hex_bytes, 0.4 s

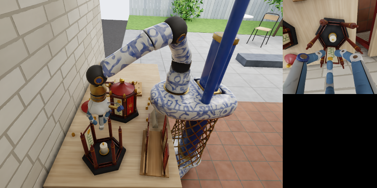R -160 543 496, -7 100 2, -65 -3 -76, 29, tips 0 -22 147, 19 11 146, -19 11 147. Base. Camera 765, 3 60 80, 100 -4 0

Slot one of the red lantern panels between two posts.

B7E4E471283F877726CCF800800800800800800800800800800800800
